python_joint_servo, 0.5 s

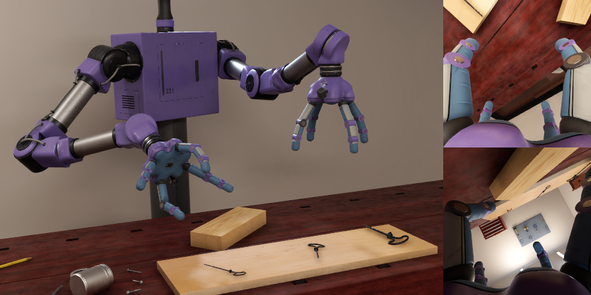R joints -10 47 125 29 -61 42, 626 -406 132, 88 -9 -47, 48 20 86, 125, tips 0 -73 179, 146 0 157, 0 72 179, -146 0 157. L joints 70 -21 42 54 -150 148, 739 8 213, 0 0 -100, -36 -93 0, 195, tips 0 110 179, 110 0 179, 0 -110 179, -110 0 179. Camera 1701 -1287 490, -73 67 -18, 68 73 -3
right.servo_j([-0.169, 0.813, 2.185, 0.502, -1.072, 0.733])
right.gripper.move(0.125)
right.move_thumb(0.000, -0.073, 0.179)
right.move_index(0.146, 0.000, 0.157)
right.move_middle(0.000, 0.072, 0.179)
right.move_ring(-0.146, 0.000, 0.157)
left.servo_j([1.230, -0.371, 0.730, 0.938, -2.611, 2.578])
left.gripper.move(0.195)
left.move_thumb(0.000, 0.110, 0.179)
left.move_index(0.110, 0.000, 0.179)
left.move_middle(0.000, -0.110, 0.179)
left.move_ring(-0.110, 0.000, 0.179)

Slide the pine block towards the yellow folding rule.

right.servo_j([0.141, 0.539, 2.072, 0.974, -1.755, 0.647])
left.servo_j([1.230, -0.371, 0.731, 0.939, -2.611, 2.578])
